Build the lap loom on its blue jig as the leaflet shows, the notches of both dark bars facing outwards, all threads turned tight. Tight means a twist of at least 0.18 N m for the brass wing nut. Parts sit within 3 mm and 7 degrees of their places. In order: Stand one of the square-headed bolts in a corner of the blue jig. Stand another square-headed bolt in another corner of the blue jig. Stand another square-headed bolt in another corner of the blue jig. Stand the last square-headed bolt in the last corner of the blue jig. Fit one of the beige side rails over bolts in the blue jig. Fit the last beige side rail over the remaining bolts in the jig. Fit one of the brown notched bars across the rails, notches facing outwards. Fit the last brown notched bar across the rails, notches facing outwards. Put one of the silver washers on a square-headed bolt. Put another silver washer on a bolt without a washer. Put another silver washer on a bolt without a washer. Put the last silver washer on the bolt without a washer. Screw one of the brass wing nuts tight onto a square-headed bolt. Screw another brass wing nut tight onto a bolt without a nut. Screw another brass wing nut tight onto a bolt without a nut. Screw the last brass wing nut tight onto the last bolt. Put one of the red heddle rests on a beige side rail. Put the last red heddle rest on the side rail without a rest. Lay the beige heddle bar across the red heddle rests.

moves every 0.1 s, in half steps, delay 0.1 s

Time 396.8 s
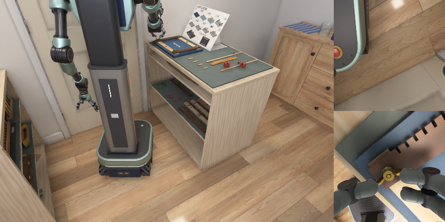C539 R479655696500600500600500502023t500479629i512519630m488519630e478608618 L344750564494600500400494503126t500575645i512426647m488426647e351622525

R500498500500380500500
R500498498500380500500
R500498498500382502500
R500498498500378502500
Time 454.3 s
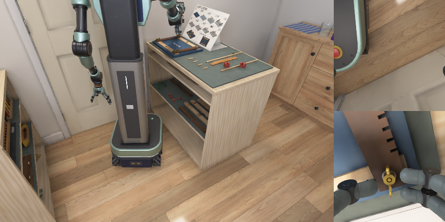C539 R524659722500600500475500597023t500479629i512519630m488519631e513603644 L365750587494600500400494502126t500575645i512426647m488426647e372622548

R498506498
hold
hold
R500498498
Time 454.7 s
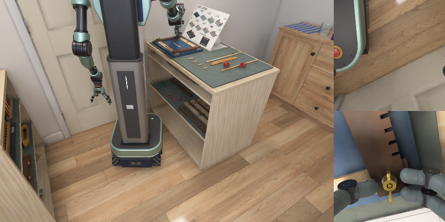C539 R524661722500600500473500596023t500479629i512519630m488519631e513603644 L365750587494600500400494502126t500575645i512426647m488426647e372622548

hold
Rt500505500i500496500m500495499
Ri500495500
R500498498500502500500t500505500i500495500m500495500
R500498498500506500500t500503500i500495500m500495500
R500498498500510500500t500503500i500495500m500495500
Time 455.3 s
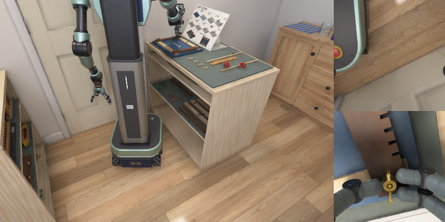C539 R524661722500600500474500596013t500484629i512515630m488515631e513603644 L365750587494600500400494502126t500575645i512426647m488426647e372622548

R500496498500518500500t500503500i500495500m500495500
R500496500500532500500t500503500i500495500m500495500
R500498500502564500500t500498500i500495500m500499500
R500498498502594500500i500495500m500500499
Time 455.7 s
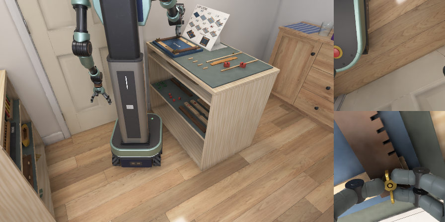C539 R524661722500600500491500600007t500486630i512509631m488511631e513603644 L365750587494600500400494502126t500575645i512426647m488426647e372622548

R502500498500612500500t500502499i500500499m500498499
R502500498500614500500t500505498i500499499m500495498
R502498498500614500500t500508497i500498498m500493497
R502498496500614500500t500507496i500497498m500493496
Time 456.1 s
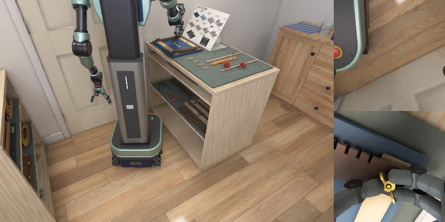C539 R524661723500600500563500578006t500486630i512507630m488511631e513603644 L365750587494600500400494502126t500575645i512426647m488426647e372622548

R502498496500614500500t500507497i500497498m500493497
R502498496500614500500
R502498496500616500500m500492496
R502498496500616500500
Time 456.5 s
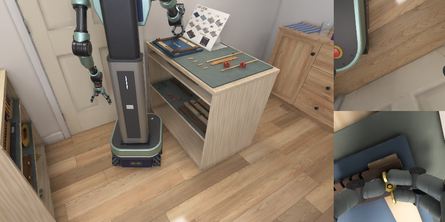C539 R524661723500600500600500509004t500487629i512506629m488511631e513603643 L365750587494600500400494502126t500575645i512426647m488426647e372622548

R502498496500614500500
R501498494500612500500
R501500494500616500500
R499500494500616500500
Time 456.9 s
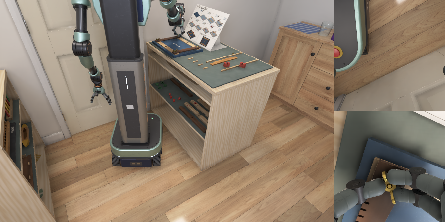C539 R524661723500600501576501435004t500487630i512506629m488510631e513603643 L365750587494600500400494502126t500575645i512426647m488426647e372622548

R499500494498616500500
R499500494498608500500
R499500494498568500500
R497500494500528498500
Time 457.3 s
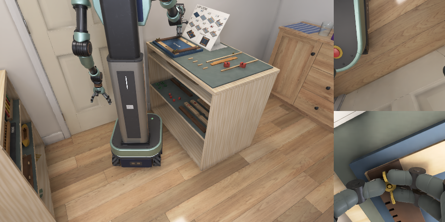C539 R524661722500600500509500400004t500487630i512506629m488510631e513603643 L365750587494600500400494502126t500575645i512426647m488426647e372622548

hold
hold
R500498496498494502500t500505497i500498499m500494497
R500496496498492502500t500502499i500499500m500498499
